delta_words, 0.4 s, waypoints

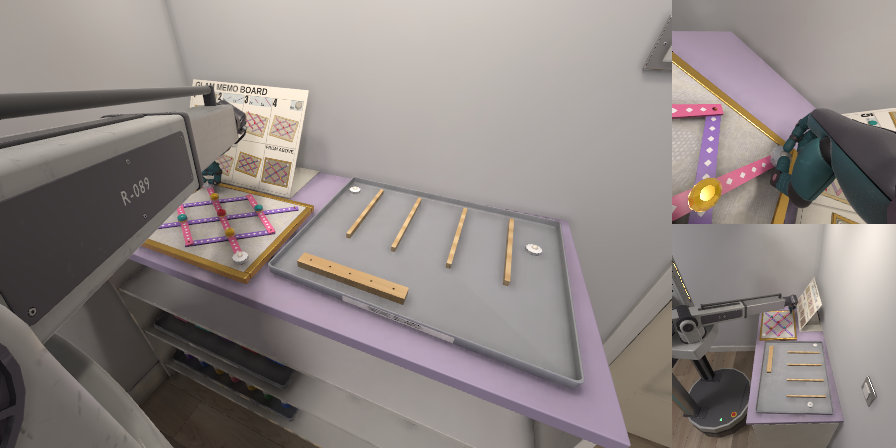R -376 428 797, 0 100 0, -91 0 40, 0, tips 18 36 102, 20 58 101, 7 33 80, -8 30 72, -17 31 63. Base. Camera 458, -1 58 81, 100 1 0

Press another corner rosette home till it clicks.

R right 4 up 19 near 4 cw 1t500502500i500499501m500500499r500499499l500500499 B500500500
